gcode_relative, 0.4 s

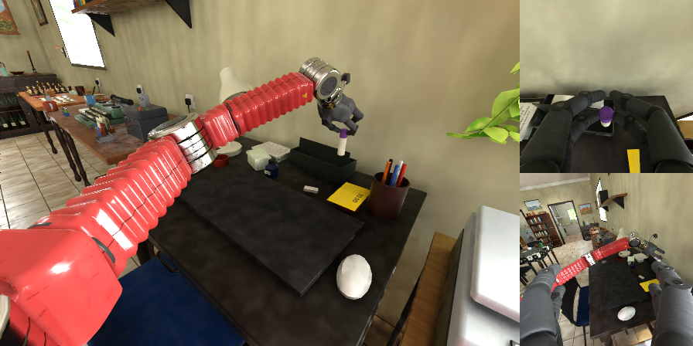R 446 -47 1184, 16 97 -17, 97 -19 -15, 126, tips 18 -74 147, 18 74 147, -18 74 147, -18 -74 147. L 861 322 958, 79 -4 -62, -5 -100 0, 4, tips 18 11 144, 18 -9 144, -18 -17 146, -18 17 146. Camera 175 61 1155, 66 59 -47, 67 -75 0

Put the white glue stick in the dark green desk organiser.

T2 G91 G1 X-0.7 Y1.3 Z-24.2 A0.0 B0.0 C0.0 S0.0
T2 M100 (thumb) 0.0 -8.1 -3.1
T2 M100 (index) 0.0 12.0 -4.2
T2 M100 (middle) 0.0 12.2 -4.8
T2 M100 (ring) 0.0 -12.1 -4.7
